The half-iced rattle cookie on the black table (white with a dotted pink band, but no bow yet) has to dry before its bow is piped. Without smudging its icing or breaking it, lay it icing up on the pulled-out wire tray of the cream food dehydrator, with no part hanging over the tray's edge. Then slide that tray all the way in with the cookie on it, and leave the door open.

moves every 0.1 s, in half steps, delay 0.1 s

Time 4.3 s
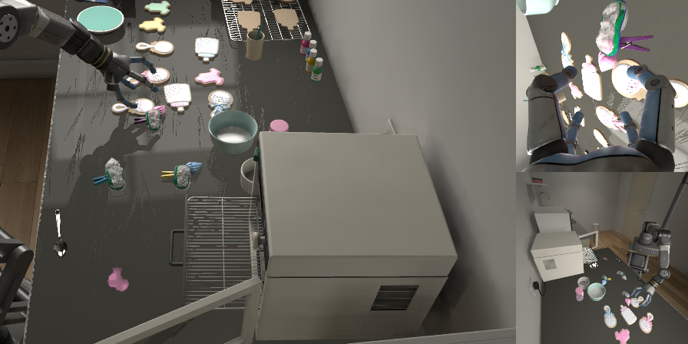C547 R440758564567573512437548561092t500448624i552500623m500552623r448500623e378674508

hold
R501500496
R501504494
R500508492
R500508492500502500500
R500508492
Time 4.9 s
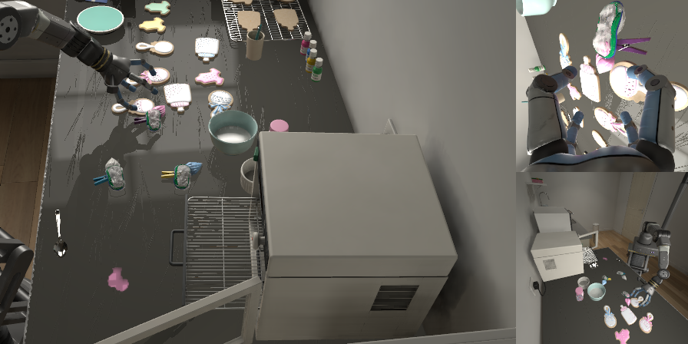C547 R440759563567573511437548561092t500448624i552500623m500552623r448500623e378675508

R501508494
R501508494
R501508494
R499508496
R498508498
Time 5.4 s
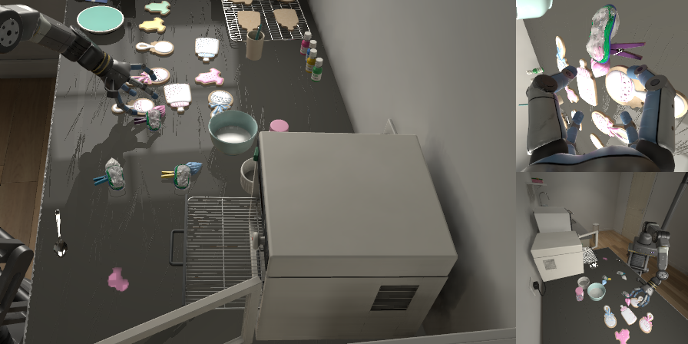C547 R440762562567573511437548561092t500448624i552500623m500552623r448500623e378677508

R500510498
R500510498
R501510496
R500498498i501500500
Rm500501500
